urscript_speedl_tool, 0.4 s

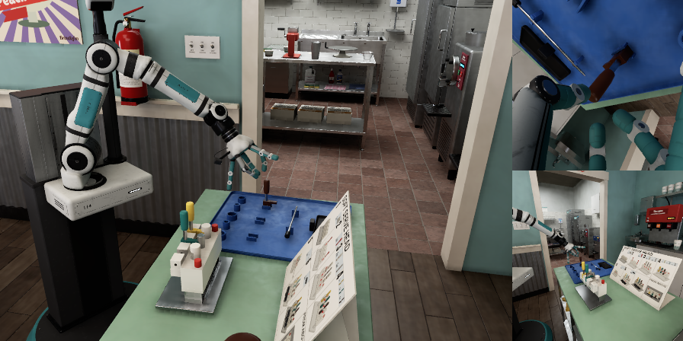R 14 617 1435, 60 76 -23, 36 0 93, 34, tips 0 -25 146, 113 -37 129, 15 20 146, -15 20 147, -110 -36 132. Camera 756, 0 39 92, 100 -1 0

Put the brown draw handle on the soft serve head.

speedl(in_tool([-0.001, -0.002, 0.077, -0.01, 0.00, 0.01]), a=5)
rq_move(199)
set_thumb([0.000, 0.000, 0.000])
set_index([0.000, 0.000, 0.000])
set_middle([0.000, 0.000, 0.000])
set_ring([0.000, 0.000, 0.000])
set_little([0.000, 0.000, 0.000])
